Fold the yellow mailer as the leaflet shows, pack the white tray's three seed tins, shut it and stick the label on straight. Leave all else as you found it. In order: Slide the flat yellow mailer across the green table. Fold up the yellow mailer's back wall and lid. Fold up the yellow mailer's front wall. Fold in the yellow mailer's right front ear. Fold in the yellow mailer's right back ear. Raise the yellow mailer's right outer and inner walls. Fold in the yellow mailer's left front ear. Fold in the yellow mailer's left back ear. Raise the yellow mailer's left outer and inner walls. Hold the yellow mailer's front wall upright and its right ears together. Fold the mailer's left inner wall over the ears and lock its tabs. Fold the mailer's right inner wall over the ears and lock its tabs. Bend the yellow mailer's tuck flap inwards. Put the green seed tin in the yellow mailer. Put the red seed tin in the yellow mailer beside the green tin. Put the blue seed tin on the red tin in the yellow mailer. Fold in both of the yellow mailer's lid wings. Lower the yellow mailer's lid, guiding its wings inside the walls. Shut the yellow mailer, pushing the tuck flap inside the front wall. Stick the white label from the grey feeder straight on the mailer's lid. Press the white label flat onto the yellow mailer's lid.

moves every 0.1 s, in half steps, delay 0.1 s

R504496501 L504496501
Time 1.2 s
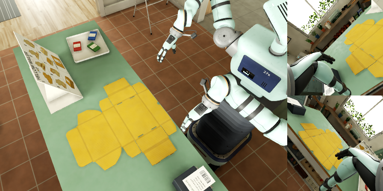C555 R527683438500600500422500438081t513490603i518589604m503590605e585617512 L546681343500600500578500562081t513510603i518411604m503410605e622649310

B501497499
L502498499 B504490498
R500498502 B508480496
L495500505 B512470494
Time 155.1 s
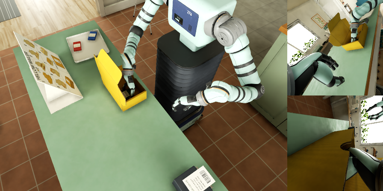C555 R471733413455584469556500417052t513506604i517570605m504572605e484705516 L539697369479598500598521500031t513483604i518439606m503439605e629694393

Rt500497500i501507500
Rt500499500i502506500
R501494502i502505500e507502498
R501464502t500501500
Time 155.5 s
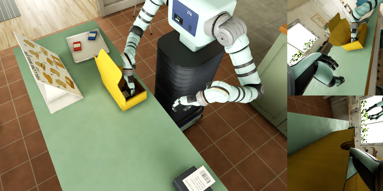C555 R471733413455584469556500417060t513503604i517576605m504575605e485705516 L539697369479598500598521500031t513483604i518439606m503439605e629694393

R501430502i501500500
R501416502i499497500
R500414502i499496500
R500416502
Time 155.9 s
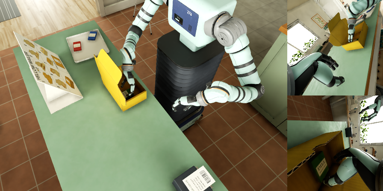C555 R471719413455584469556500417059t513504604i518577605m504575605e480701514 L540697368479598500598521500031t513483604i518439606m503439605e629694393

R500422502e478478478
R500450502e489486485
hold
hold
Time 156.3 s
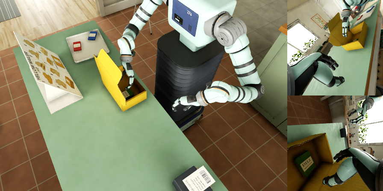C555 R471706413455584469556500417058t513504604i518575605m504575605e477698511 L539697368479598500598521500031t513483604i518439606m503439605e629694393

R501498504
R495496511500502500500t500497500i500503500m500503500
R474496547501516496500t500495500i500505500m500505500
R450496587502532492500
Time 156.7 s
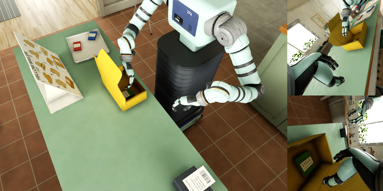C555 R470706415455584471554500416061t513503605i518576605m504576605e477699514 L540697368479598500598521500031t513483604i518439606m503439605e629694393

R440494605502536490500e499514574
R439494609503538488500e501512574
R439494607505540489500e499504572
R438494604504540491500e499500572
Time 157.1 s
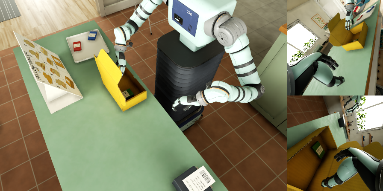C555 R457706438456588485529498404068t513499605i518580605m504580605e476701531 L539697369479598500598521500031t513483604i518439606m503439605e629694393

R438494604502540490500e502496570
R436496604502542490500e504494567
R433496601504546493500e504492559
R429496598503548495500e507492549
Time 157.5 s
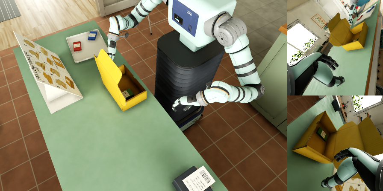C555 R443705461460592500498499400068t513499605i518580605m504580605e477700546 L539697369479598500598521500031t513483604i518439606m503439605e629694393

R424496595501552496500e507494541
R420498592500558498500e505494530
R419502588502560500500e504496519
R418506585502562500500e504498509
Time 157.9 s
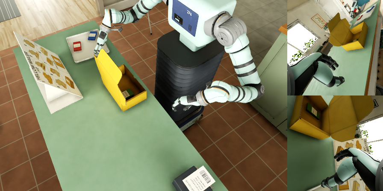C555 R426705482466593515458500409068t513499605i518580605m504580605e478699553 L539697369479598500598521500031t513483604i518439606m503439605e629694393

R417516587502562500500e503500503
R420522586501562502500
R420528586501562502500
R418534585501560502500
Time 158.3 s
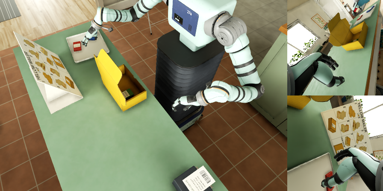C555 R408709501477593529422500438068t513499605i518580605m504580605e478698553 L539697369479598500598521500031t513483604i518439606m503439605e629694393

R420540584501560502500
R426538577501556502500
R456524547501534502500
R488506518
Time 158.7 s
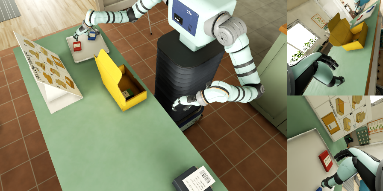C555 R392718518491593536403501475068t513499605i518580605m504580605e475697550 L539697369479598500598521500031t513483604i518439606m503439605e629694393

hold
R502496500
R498500500
R481512495
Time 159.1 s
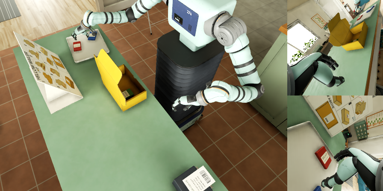C555 R391718519491592537403500477068t513499605i518580605m504580605e475697550 L539697369479598500598521500031t513483604i518439606m503439605e629694393

R465524490500498500500
R465528490
R471530493
R475530494498498501500
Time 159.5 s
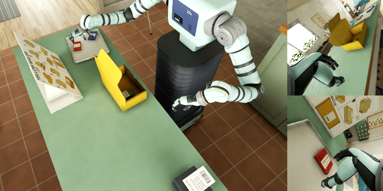C555 R384724517491592537403501476068t513499605i518580605m504580605e471694546 L539697369479598500598521500031t513483604i518439606m503439605e629694393

R479528495498496501500
R488530497
R496530499
R500516502
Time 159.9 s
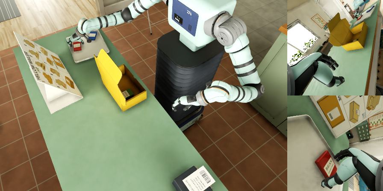C555 R380732516491593536403500475068t513499605i518580605m504580605e470693545 L539697369479598500598521500031t513483604i518439606m503439605e629694393

R502502500
hold
Rt500503500i500497500m500497500
Rt500508500i500491500m500492500
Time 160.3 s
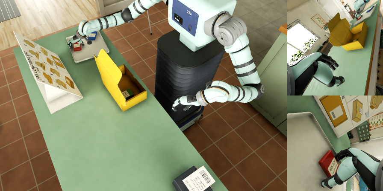C555 R380733516490593536403500474067t513499605i518580605m504579605e470694545 L539697369479598500598521500031t513483604i518439606m503439605e629694393

Rt500512500i500487500m500488500
Rt500512500i500487500m500488500
Rt500511500i500487500m499488500
Rt500502500i500499500m499500500
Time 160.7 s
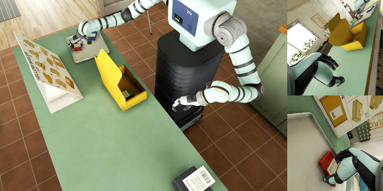C555 R380733516490593536403500474048t513508605i517569605m504569606e470694545 L539697369479598500598521500031t513483604i518439606m503439605e629694393

Rt500509499i500497500m500499499
Rt500516498i500493499m500498498
R501494502t500517498i500492499m500496499
R501466502t501518498i500489499m500493499
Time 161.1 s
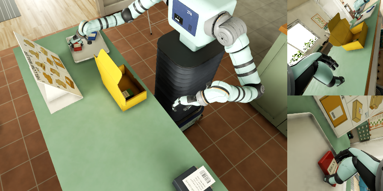C555 R380733516490593536403500474047t513510604i517569605m503570605e470694545 L539697369479598500598521500031t513483604i518439606m503439605e629694393

R500432502i500488499m500492499
R502418500
R502422500
R502452500
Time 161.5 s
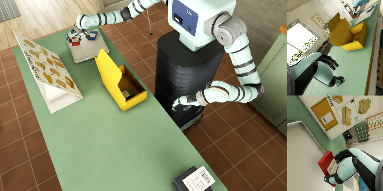C555 R380717516490593536403500474047t513509605i517569605m503569605e468691545 L539697369479598500598521500031t513483604i518439606m503439605e629694393

R502482500
hold
hold
R540484471500478500500e512510517
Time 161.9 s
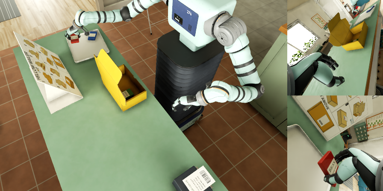C555 R380716516490593536403500474047t513509605i517569605m503569605e467691545 L539697369479598500598521500031t513483604i518439606m503439605e629694393

R578470441500456500500
R592464434500448500500
R593466432500446498500
R591472431500446498500
